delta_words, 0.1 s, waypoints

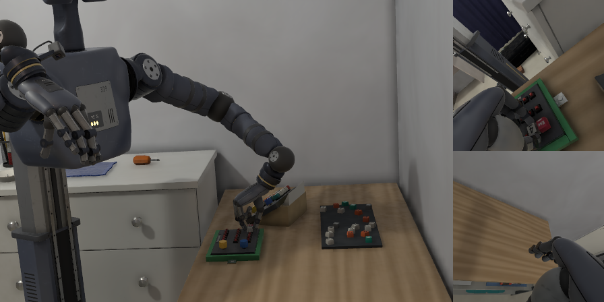R -286 234 1178, 0 100 0, 85 0 -52, 96, tips 15 -12 123, 21 106 124, 4 106 125, -13 107 122, -28 104 102. L 19 633 1939, 0 100 0, 99 0 -11, 7, tips 15 -30 125, 16 -60 126, 7 -44 70, -10 -41 62, -22 -39 56. Base. Camera 675, -2 21 98, 100 7 0

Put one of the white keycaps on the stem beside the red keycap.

R right 0 L right 0 tipaway 0 open 7t500505500i499494500m500500500r500500500l500500500 B500500500
